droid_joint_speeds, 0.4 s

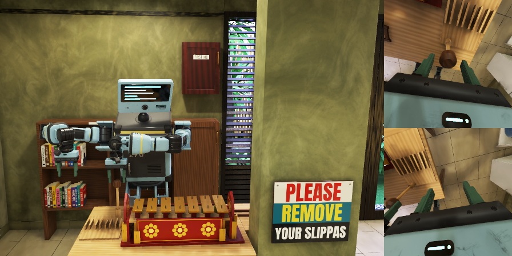R joints 138 64 -101 104 -79 95 -140, 480 -368 1013, 0 0 -100, 0 -100 0, 70. L joints 119 -7 -87 81 92 -93 88, 430 -125 957, 0 0 -100, 1 -100 0, 64. Torso joints 401. Base. Camera 2189 156 1538, -98 7 -17, 7 100 1

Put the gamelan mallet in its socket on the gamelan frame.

[0.00, 0.00, 0.00, 0.00, 0.00, 0.00, 0.00, 0.37, -0.07, 0.00, -0.05, 0.01, -0.07, 0.05, 0.00, 0.42, 0.000, 0.000, 0.000, 0.000]
